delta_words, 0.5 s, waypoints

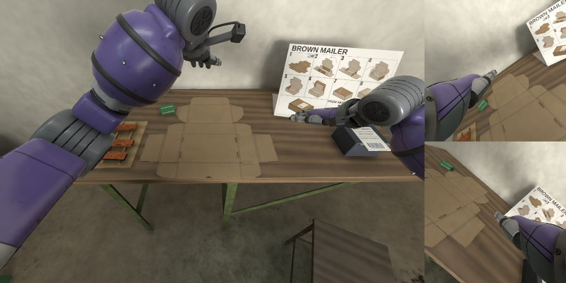R 297 372 342, 3 100 -5, -12 5 99, 28, tips 55 104 74, 27 141 100, 4 153 102, -18 145 98. L -23 241 414, 0 100 0, 0 0 -100, 28, tips 55 -104 74, 27 -141 101, 4 -153 102, -18 -145 98. Base. Head 0 48. Camera 1306, 0 74 67, 100 0 0

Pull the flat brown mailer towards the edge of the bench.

R left 66 down 10 away 18 tipnear 5 ccw 3 tipleft 1 open 1t500500500i500503496m500500500r500499500 L right 0 open 1t500500500i500497496m500500500r500500500 B500500500 E500499
